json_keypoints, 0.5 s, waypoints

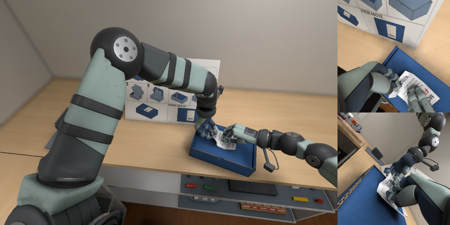R 521 0 902, 4 50 -86, 7 86 50, 0, tips 12 36 103, 19 41 105, 3 41 105, -10 42 102. L 519 51 915, 5 -71 -71, 7 -70 71, 0, tips 13 -33 104, 19 -42 105, 3 -42 104, -11 -38 102. Base. Head 28 47. Camera 125 36 1414, 60 32 -73, 47 -88 0
{"right": {"points": [515.3, -60.6, 1006.0, 520.0, -8.9, 897.4, 521.4, 8.3, 907.5], "thumb": [11.7, 35.9, 102.9], "index": [18.7, 40.7, 105.0], "middle": [3.4, 41.1, 105.3], "ring": [-10.5, 42.2, 102.2]}, "left": {"points": [512.5, 136.0, 1000.3, 519.4, 44.3, 922.6, 518.0, 58.3, 908.4], "thumb": [13.1, -33.4, 104.2], "index": [18.8, -41.8, 105.2], "middle": [3.3, -42.3, 103.8], "ring": [-10.6, -38.2, 102.3]}, "base": [0.0, 0.0, 0.000], "head": [0.488, 0.820]}

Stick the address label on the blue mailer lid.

{"right": {"points": [515.0, -60.8, 994.9, 519.2, -9.4, 886.0, 520.7, 7.8, 896.1], "thumb": [15.4, 63.7, 86.2], "index": [16.9, 24.3, 96.0], "middle": [4.3, 32.6, 99.9], "ring": [-10.5, 42.8, 102.2]}, "left": {"points": [513.0, 136.4, 1000.4, 519.8, 44.7, 922.7, 518.4, 58.8, 908.5], "thumb": [14.7, -45.9, 99.5], "index": [17.4, -34.9, 102.3], "middle": [4.3, -35.2, 99.7], "ring": [-10.6, -39.0, 102.2]}}
